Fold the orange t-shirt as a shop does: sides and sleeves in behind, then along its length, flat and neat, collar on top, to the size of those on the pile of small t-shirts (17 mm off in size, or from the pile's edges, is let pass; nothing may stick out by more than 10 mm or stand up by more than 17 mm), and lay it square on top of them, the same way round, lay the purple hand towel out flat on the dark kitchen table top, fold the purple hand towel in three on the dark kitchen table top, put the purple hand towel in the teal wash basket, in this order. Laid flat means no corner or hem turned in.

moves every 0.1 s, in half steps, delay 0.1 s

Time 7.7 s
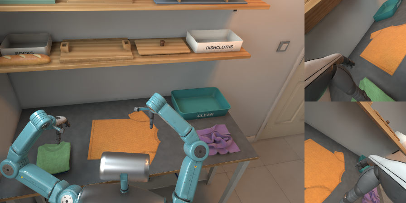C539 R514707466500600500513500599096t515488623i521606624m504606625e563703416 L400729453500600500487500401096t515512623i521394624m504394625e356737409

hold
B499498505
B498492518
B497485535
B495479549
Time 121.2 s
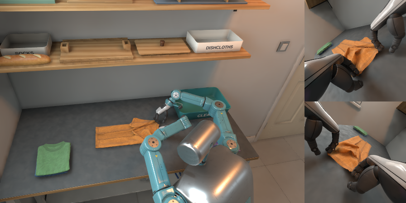C539 R534781535504598483403500475021t515529624i521565625m504565625e621739527 L537781501502599517600500491021t515471624i521435625m504435626e513728437

hold
R500498500 L500498500
R500490500 L500490500
R500480500 L500480500
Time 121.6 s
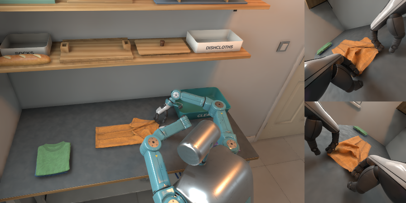C539 R534780535504598483403500475021t515529624i521565625m504565625e621738527 L537780501502599517600500491021t515471624i521435625m504435626e513727437

R497470499 L497472499
R496466500 L496466500
R493464498 L492464501
R491462499 L491462499
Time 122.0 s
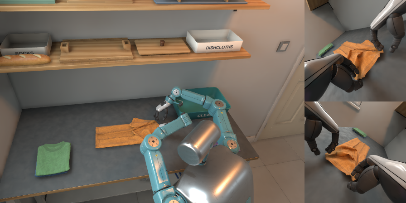C539 R533774535504598483403500475021t515529624i521565625m504565625e620737526 L537774501502599517600500491021t515471624i521435625m504435626e513725436

R489462500 L489460498e498466488
R487462499 L487460499e501456485
R485462499 L487462499
R484466497 L487466499
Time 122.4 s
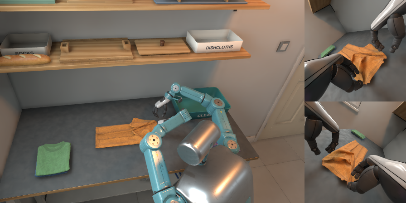C539 R531765535504598483403500475021t515529624i521565625m504565625e616733526 L534766500502598517600500491021t515471624i521435625m504435626e513718434

R487472499 L485472499
R487476499 L487476499
R491484499 L491484499
hold
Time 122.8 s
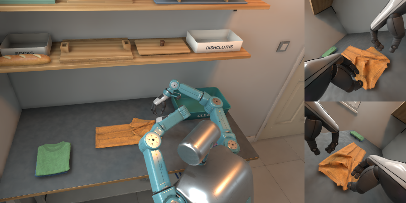C539 R528760534504598483403500475021t515529624i521565625m504565625e612730525 L531760500502599517600500491021t515471624i521435625m504435626e511715432

hold
hold
B501501499
B505507496
B511519489
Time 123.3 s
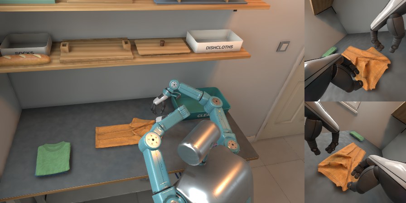C539 R528759534504598483403500475021t515529624i521565625m504565625e611730525 L531759500502599517600500490021t515471624i521435625m504435626e510715432

B519531481
B526541474
B530546471
B531547470
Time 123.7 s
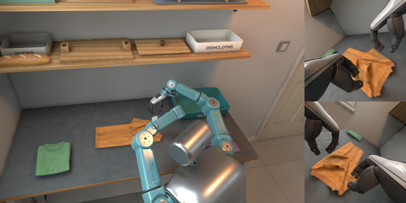C539 R521759535503598483402500481021t515529624i521565625m504565625e602730520 L522760501503599517599500484021t515471624i521435625m504435626e495715435

B528544472
B524537477
B517527483
B509514491
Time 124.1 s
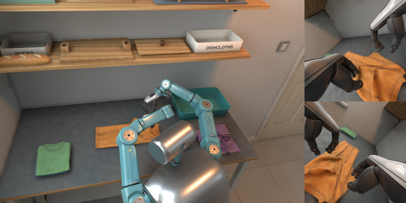C539 R511759537502598482401500489021t515529624i521565625m504565625e593730516 L510760503504599517597500476021t515471624i521435625m504435626e479715439

hold
hold
hold
hold
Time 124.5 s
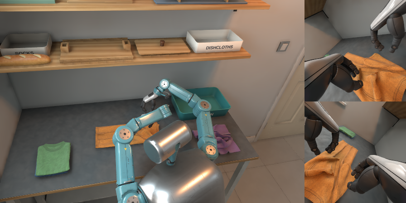C539 R511759538502598482400500490021t515529624i521565625m504565625e592730516 L509759503504599517597500475021t515471624i521435625m504435626e478715439

hold
hold
R491502503502502499500t500498500i500502500m500502500 L493500492498510501500t500502500i500498500m500498499
R481502505506506500500 L488500485495520504500
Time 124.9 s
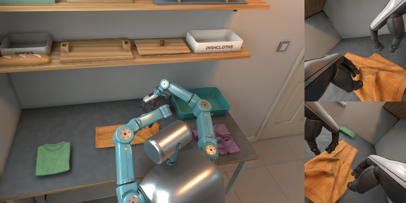C539 R511759538502598482400500490021t515529624i521565625m504565625e592730516 L509760503504599516597500474021t515471624i521435625m504435626e479715439

R472504506508508499500 L483500483493524505500
R472504506509508501500 L486500484493526505500
R473506508509508501500 L484502485492528503500
R472508506509508501500 L484502487492530503500
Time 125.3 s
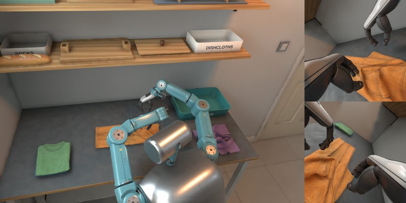C539 R504761540501599489400500497025t515527624i521567625m504567625e589729516 L505760499504599510589501455024t515473624i521433625m504433625e469714436

R472510504508508499500 L485502488493532505500
R474510503508510499500 L486502492491534505500
R474510503511510500500 L489502493491534505500
R474512503511510500500 L492502496491534505500e474496488
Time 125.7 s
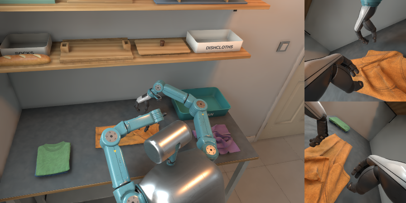C539 R498763541500600496400501504025t515527624i521567625m504567625e586729515 L502760497502600504575501434024t515473624i521433625m504433625e462714433

R475514501509512501500 L493504498493536505500
R478514499504514500500 L494504502496536501500
R480514499503514501500 L495506504498536501500
R480516499502514499500 L496510508500534500500
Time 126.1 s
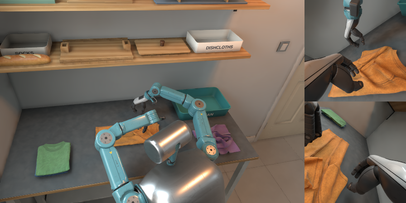C539 R493766541500600500401500513025t515527624i521567625m504567625e584729515 L501761497500600500555500416024t515473624i521433625m504433625e456715430

R482518496500514500500 L497512510500534500500
R483518495500514500500e495496498 L498512511500532500500
R487518494500514500500e497490497 L500510511500528500500
R489514493500512500500e497492497 L502510510500526500500
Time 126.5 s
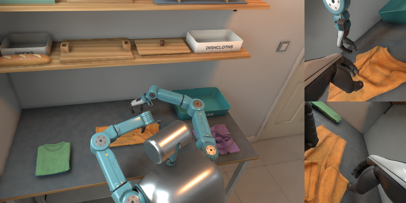C539 R490769540500600500403500522025t515527624i521567625m504567625e582728515 L500763499500600500536500407024t515473624i521433625m504433625e452718429

Re497498499 L501506508
R497504499500502500500
R500500500
hold
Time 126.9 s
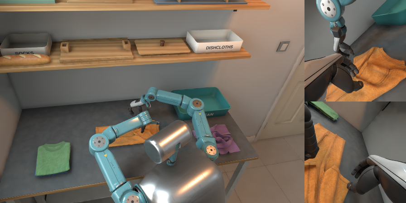C539 R489771539500600500404500527025t515527624i521567625m504567625e581727515 L500764500499600500527500404024t515473624i521433625m504433625e451720429

L500500500500502500500
hold
R498506501
R498516501
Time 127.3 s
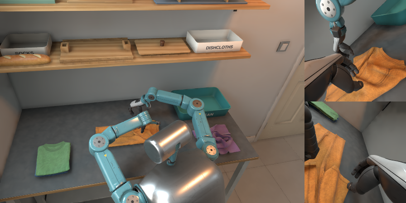C539 R489771539500600500404500527025t515527624i521567625m504567625e582727515 L500764500499600500526500404024t515473624i521433625m504433625e451720429

R498524501
R496528501
R496532501
R496532501
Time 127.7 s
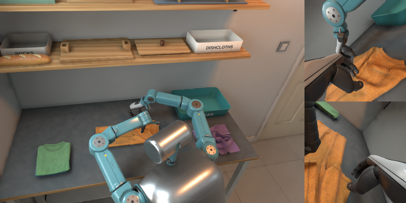C539 R488776540500600500404500527025t515527624i521567625m504567625e581729515 L500764500499600500526500404024t515473624i521433625m504433625e451720429

R496530501
R498526501
R498518501
R500510500
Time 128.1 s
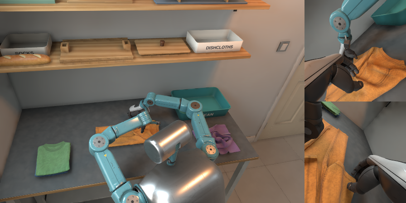C539 R488782540500600500404500527025t515527624i521567625m504567625e581733516 L500764500500600500526500404024t515473624i521433625m504433625e451720429

hold
R500500500
hold
R500500500
R500504500
R500506500
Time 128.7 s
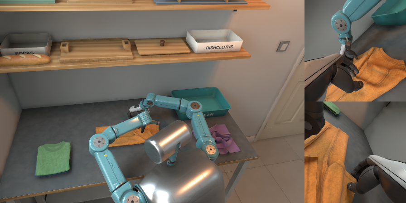C539 R488783540500600500404500527025t515527624i521567625m504567625e580733516 L500764500499600500526500404024t515473624i521433625m504433625e451720429

R500506500
R500506500
R500506500
R500506500
hold
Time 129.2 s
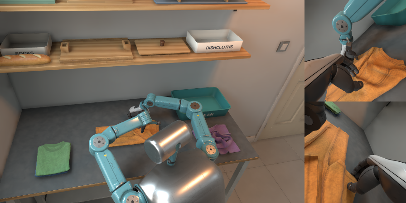C539 R488784540500600500404500527025t515527624i521567625m504567625e580734516 L500764500499600500526500404024t515473624i521433625m504433625e451720429

hold
R502506499t500505500i500495500m500495500
hold
R504508500t500505500i500494500m500495500
R504508500t500505500i500494500m500495500
R506508498t500505500i500494500m500495500
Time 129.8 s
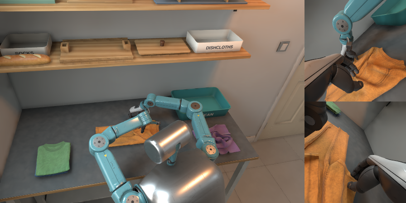C539 R488783540500600500404500527016t515530625i521561626m504562625e581734516 L501764500499600500526500404024t515473624i521433625m504433625e451720429

R506508498t500506500i500494500m500495500
R506508500t500506500i500494500m500495500
R504506500t500506500i500493500m500494500
R504508500t500507500i500493499m500494500
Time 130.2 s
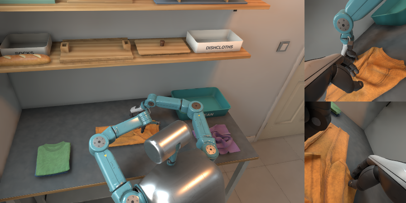C539 R489783539500600500404500527005t515535625i521554626m504556626e582734516 L501764500499600500526500404024t515473624i521433625m504433625e451720429

R506508498t500508499i500494498m500494499
Rt500503499m500494500
R503508501t501516495i499489496m500496498
Rt503528488i497481492m500492495
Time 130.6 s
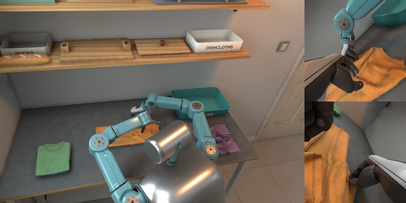C539 R490783539500600500404500527000t515537625i522551626m504550626e583734516 L500764500500600500526500404024t515473624i521433625m504433625e451720429

Rt505538481i496475487m501489493
Rt504538481i495475487
Rm502490494
Rt505537481
hold
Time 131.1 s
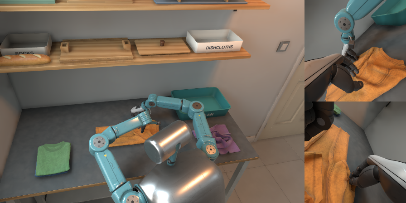C539 R490783539500600500404500527000t514540625i522548625m502548624e583734516 L501764500499600500526500404024t515473624i521433625m504433625e451720429

hold
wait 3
R503496503500498500500 L502502506
R505484509500494500500 L502504512499500498500
R507476512501492502500 L504506516
